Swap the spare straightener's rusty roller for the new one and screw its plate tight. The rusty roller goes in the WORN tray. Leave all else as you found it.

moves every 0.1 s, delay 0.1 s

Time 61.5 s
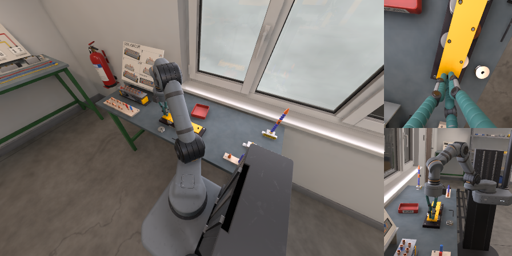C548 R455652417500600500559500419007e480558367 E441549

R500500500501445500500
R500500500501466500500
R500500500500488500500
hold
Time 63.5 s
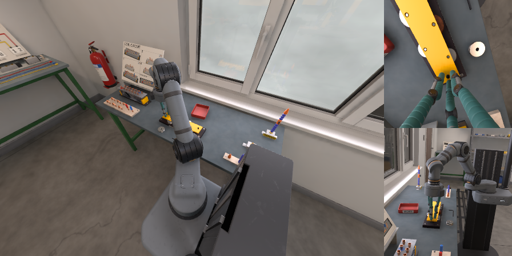C548 R455652417500600500471500404018e478557367 E441549

R500500500501558501500
R500500500500559500500
R500500500500559500500
R500500500500558500500
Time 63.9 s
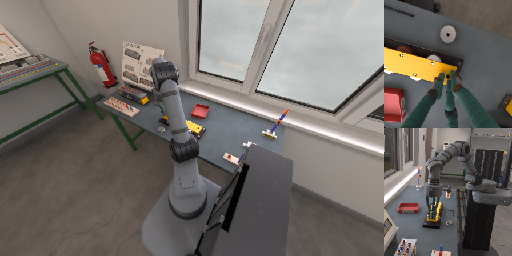C548 R455652417500600500408500460018e476556367 E441549

R500499500500558501500e499500499
R500500500500558501500
R501500500500558500500
R500500500500558500500
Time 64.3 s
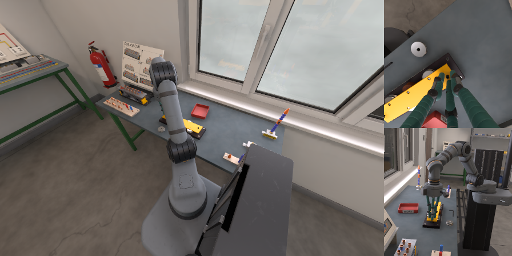C548 R455652417500600500411500545018e475556366 E441549

R499500500500558500500
R500500500500558501500
R500500500500558501500
R500500500500559500500
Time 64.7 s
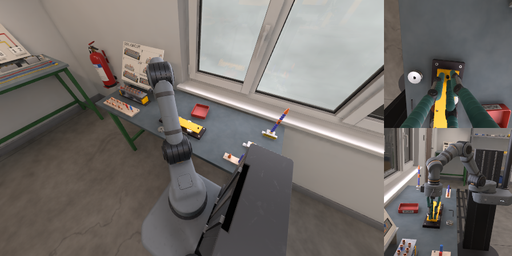C548 R455652417500600500476500597018e473556365 E441549

R500500500500559500500
R500500500500554500481
R501500500500534500500
hold
